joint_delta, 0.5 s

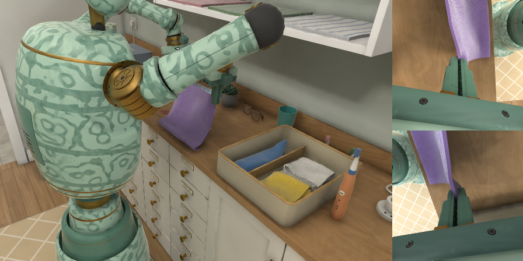R joints 138 34 -124 118 -83 72 -41, 425 -123 178, 1 14 -99, 100 -1 1, 3. L joints 131 40 -114 118 137 -71 157, 427 102 195, 0 -31 -95, -94 33 -10, 2. Torso joints 279. Base. Camera -200 -855 600, 52 70 -49, 81 -58 3

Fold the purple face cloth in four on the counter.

R434469481423472467476501 L432475489430441530454501
